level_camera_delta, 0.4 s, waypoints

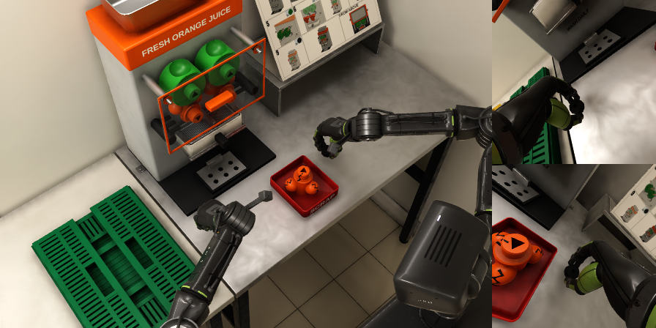R 200 1247 980, -2 100 3, -63 -3 78, 26, tips 16 25 124, 24 65 125, 6 68 125, -10 40 60, -21 40 54. L -100 1256 735, -1 100 1, 63 1 -77, 26, tips 15 -26 124, 24 -67 125, 6 -66 125, -10 -40 60, -21 -40 54. Base. Camera 1305, -2 80 60, 100 2 0

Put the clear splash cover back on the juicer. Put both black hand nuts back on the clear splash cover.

R501414498537488524485t500513497i499494499m500492497r500501497l500501498 L501424499527491518486t501480494i498510497m500510496r500500498l500499497 B500500500
